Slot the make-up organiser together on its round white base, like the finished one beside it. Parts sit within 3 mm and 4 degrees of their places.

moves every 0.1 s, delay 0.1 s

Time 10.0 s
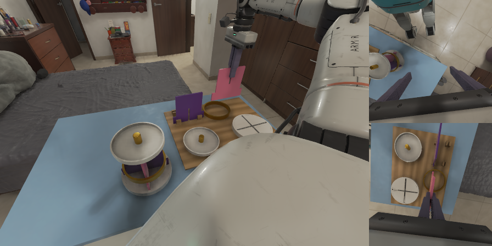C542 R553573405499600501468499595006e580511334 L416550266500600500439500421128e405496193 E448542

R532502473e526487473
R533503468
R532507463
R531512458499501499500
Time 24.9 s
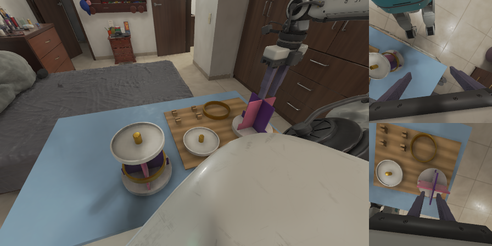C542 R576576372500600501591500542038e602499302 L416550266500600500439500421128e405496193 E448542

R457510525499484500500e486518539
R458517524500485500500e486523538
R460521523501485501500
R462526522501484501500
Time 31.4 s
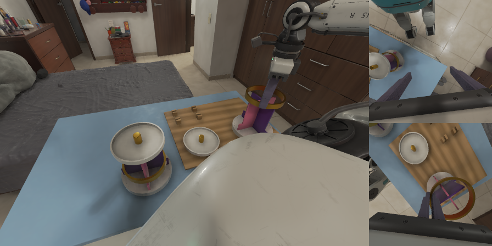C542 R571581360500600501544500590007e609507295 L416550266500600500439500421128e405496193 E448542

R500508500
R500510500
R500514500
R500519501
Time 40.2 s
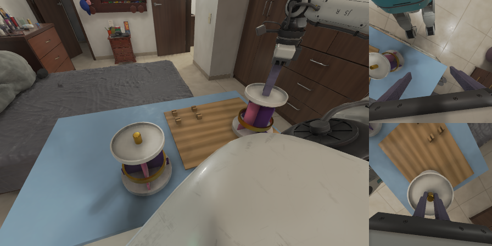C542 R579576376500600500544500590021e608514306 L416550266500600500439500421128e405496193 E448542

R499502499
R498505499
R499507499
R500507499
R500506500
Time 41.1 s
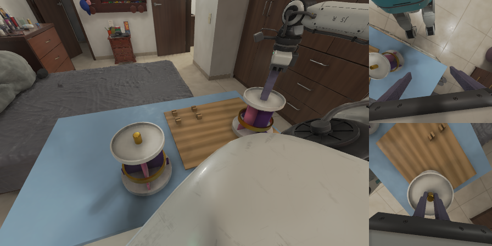C542 R578580375500600500544500590021e608515306 L416550266500600500439500421128e405496193 E448542

hold
R499503500500500500517
R499501500e501504501
hold
hold
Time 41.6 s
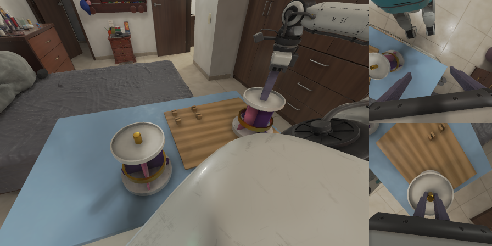C542 R578581375500600500544500590021e608516306 L416550266500600500439500421128e405496193 E448542

R500501500
hold
hold
hold
R500489500
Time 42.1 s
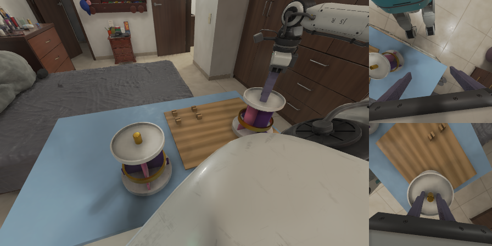C542 R578581375500600500544500590038e608516306 L416550266500600500439500421128e405496193 E448542

R499477499
R498466496
R496460491e497485495
R491464479e498479486
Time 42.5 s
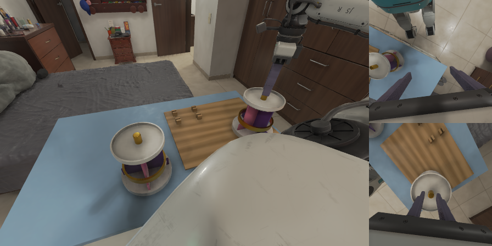C542 R578569374500600500544500590038e607512305 L416550266500600500439500421128e405496193 E448542

R485473467e502482478
R481483460
R481491458
R482497459
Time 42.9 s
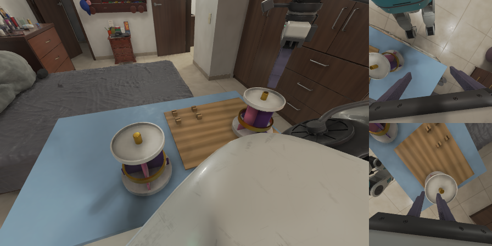C542 R572559362501600501544499590038e609507298 L416550266500600500439500421128e405496193 E448542

R483500463e507506483
R487500472e506508490
R491501481
R495501490
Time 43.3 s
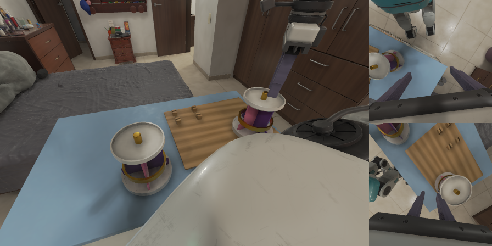C542 R565558346501600501544499590038e611508289 L416550266500600500439500421128e405496193 E448542

hold
hold
R500500500
hold
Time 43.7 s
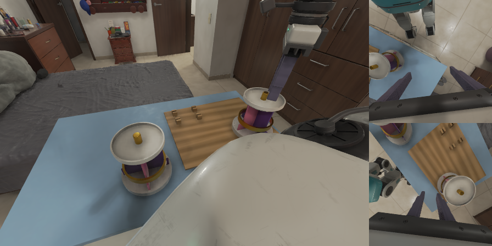C542 R564558343500600500544500590038e612508288 L416550266500600500439500421128e405496193 E448542

hold
hold
hold
hold
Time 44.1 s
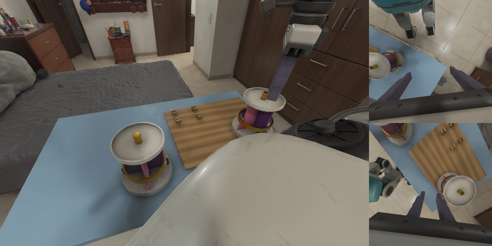C542 R564558343500600500544500590038e612508288 L416550266500600500439500421128e405496193 E448542

hold
hold
hold
hold
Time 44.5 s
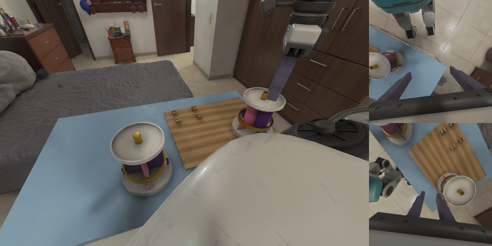C542 R564558343500600500544500590038e612508288 L416550266500600500439500421128e405496193 E448542

done
